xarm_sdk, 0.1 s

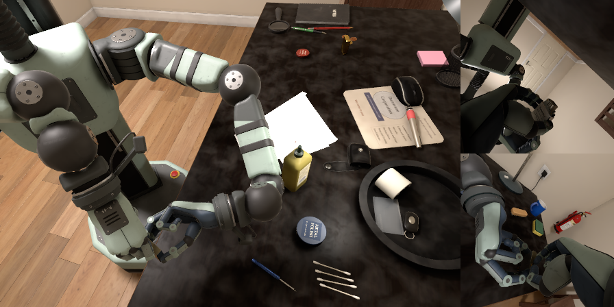R 519 90 160, 1 0 -100, 100 7 1, 0, tips 13 31 90, 16 45 91, 6 37 54, -9 35 48. L 524 101 140, 39 -92 1, 92 39 0, 31, tips 13 -18 104, 19 -61 105, 5 -61 105, -9 -36 47. Camera 739 178 603, -56 22 -80, 47 88 -9
right.set_servo_cartesian([518.6, 89.6, 160.4, 179.7, 0.1, 93.8])
right.set_gripper_position(0)
right.move_thumb(13.4, 30.9, 90.3)
right.move_index(15.7, 45.0, 91.4)
right.move_middle(5.7, 36.8, 53.7)
right.move_ring(-8.6, 35.1, 48.3)
left.set_servo_cartesian([524.1, 101.0, 140.3, -9.8, 89.3, -76.9])
left.set_gripper_position(323)
left.move_thumb(12.5, -17.8, 104.4)
left.move_index(19.4, -61.1, 105.3)
left.move_middle(5.1, -60.9, 105.2)
left.move_ring(-8.6, -36.2, 46.5)

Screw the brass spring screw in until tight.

right.set_servo_cartesian([518.9, 89.7, 159.7, 180.2, 0.4, 99.3])
right.move_thumb(13.4, 28.9, 90.3)
right.move_index(15.7, 47.0, 91.4)
right.move_middle(5.7, 36.5, 54.1)
right.move_ring(-8.6, 35.1, 48.8)
left.set_servo_cartesian([524.6, 99.6, 140.6, -11.9, 89.4, -79.1])
left.set_gripper_position(168)
left.move_thumb(15.4, -43.8, 96.4)
left.move_index(18.2, -49.0, 102.4)
left.move_middle(4.3, -47.0, 99.4)
left.move_ring(-8.6, -35.8, 47.2)
